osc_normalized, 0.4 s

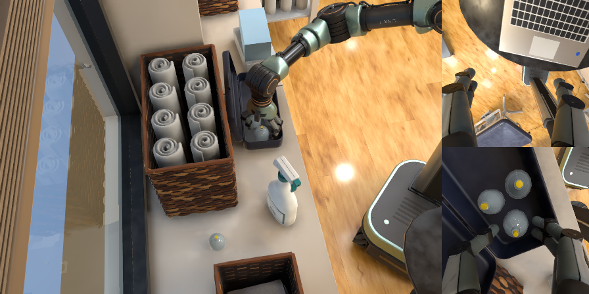R 435 -571 43, 0 0 -100, -26 96 0, 55, tips 0 -37 146, 12 36 147, -12 36 147. L 411 361 348, 0 0 -100, 0 -100 0, 126, tips 0 75 145, 12 -74 147, -12 -74 147. Camera 1088 -120 1207, -38 -37 -84, -61 79 -8

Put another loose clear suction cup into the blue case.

[0.124, 0.130, 0.435, 0.113, -0.100, 0.153, -0.01, 0.000, -0.026, 0.000, 0.000, 0.023, 0.000, 0.000, 0.023, 0.000, 0.000, 0.000, 0.000, 0.000, 0.000, 0.000, -1.00, 0.000, 0.000, 0.000, 0.000, 0.000, 0.000, 0.000, 0.000, 0.000]
